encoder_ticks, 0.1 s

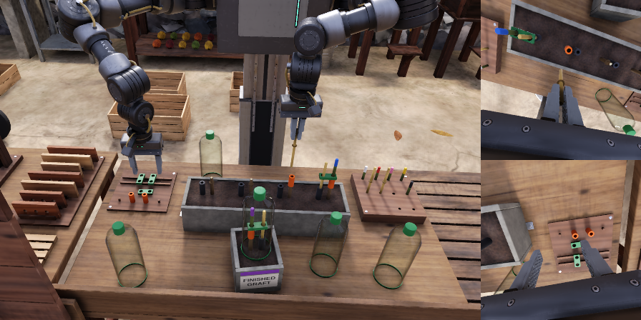R joints 93 47 -122 102 -61 -4 -41, 484 -368 961, 0 0 -100, 7 -100 0, 62. L joints 104 10 -110 111 -68 7 14, 449 71 1081, -1 0 -100, 7 -100 0, 7. Torso joints 881. Base. Camera 1317 -73 1689, -77 -1 -63, -3 100 2
3102,2582,665,3203,1359,2006,1585,62,3232,2157,792,3307,1274,2133,2206,7,881,0,0,2048

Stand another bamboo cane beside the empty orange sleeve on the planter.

3102,2580,666,3205,1358,2005,1588,62,3232,2161,792,3312,1275,2131,2207,4,881,2,0,2005
